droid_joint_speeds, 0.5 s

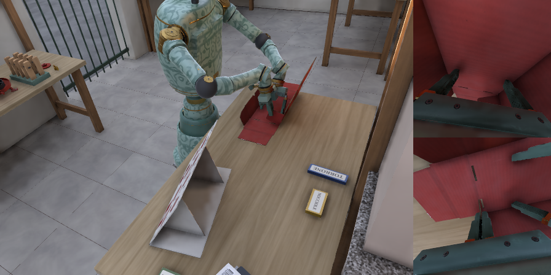R joints 76 33 -87 97 87 -94 95, 523 -143 68, 22 0 -97, 1 100 0, 3. L joints 58 13 -69 76 90 -75 -18, 493 -48 18, 0 -51 -86, 100 0 0, 100. Torso joints 314. Base. Camera 925 -1324 978, -43 64 -64, 87 48 -10

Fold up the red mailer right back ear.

[-0.04, 0.01, -0.01, 0.02, -0.06, 0.03, 0.01, 1.00, 0.00, 0.00, 0.00, 0.00, 0.00, 0.00, 0.00, 0.09, 0.000, 0.000, 0.000, 0.000]
